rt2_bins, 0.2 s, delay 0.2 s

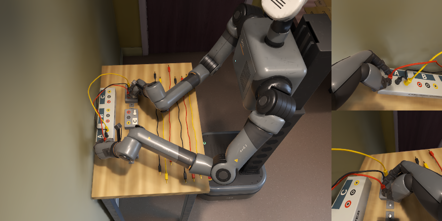R 592 -108 59, 69 0 -73, -21 -96 -20, 0, tips 15 36 123, 24 57 125, 6 44 65, -14 43 57. L 693 160 84, 7 -70 -71, -93 -30 21, 0, tips 15 -37 123, 24 -57 125, 6 -45 65, -14 -43 58. Base. Camera 480 724 1187, -4 -54 -84, -100 6 1

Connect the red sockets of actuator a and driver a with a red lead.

0 129 129 125 128 128 99 254 129 133 125 128 124 125 128 128 128 128 128 128 127 128 124 127 128 156 255 128 128 128 128 128 128 128 128 128 128 128 128 128 128 128
